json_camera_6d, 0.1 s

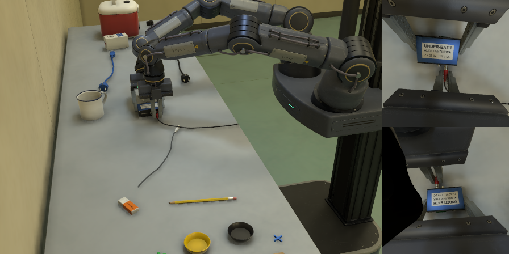R -148 -73 1543, 14 98 -13, -98 12 -15, 85. L -116 -45 1487, 3 87 50, 98 -12 14, 10. Camera 723, -3 -87 -50
{"right": {"position": [-0.148, -0.073, 1.543], "rotation": [0.131, -0.148, -0.980, -0.981, 0.122, -0.150], "gripper": 0.085}, "left": {"position": [-0.116, -0.045, 1.487], "rotation": [-0.180, -0.482, 0.857, 0.983, -0.116, 0.141], "gripper": 0.010}}

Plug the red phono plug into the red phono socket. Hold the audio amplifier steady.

{"right": {"position": [-0.147, -0.071, 1.540], "rotation": [0.124, -0.148, -0.981, -0.983, 0.118, -0.142], "gripper": 0.075}, "left": {"position": [-0.117, -0.047, 1.491], "rotation": [-0.180, -0.486, 0.855, 0.983, -0.115, 0.141], "gripper": 0.000}}
